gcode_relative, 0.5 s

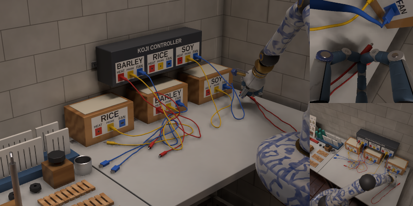R 608 -333 844, 54 -19 -82, 11 -95 30, 1, tips 0 -10 132, 5 3 129, -8 6 132. Base. Camera -500 1107 1548, 70 -60 -38, -65 -76 -1

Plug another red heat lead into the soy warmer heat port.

G91 G1 X-72.2 Y35.7 Z52.6 A-0.5 B-1.3 C4.2 S0.0
M100 (thumb) 0.0 3.1 -2.5
M100 (index) -4.2 -2.2 -3.0
M100 (middle) 3.6 -2.2 -3.4
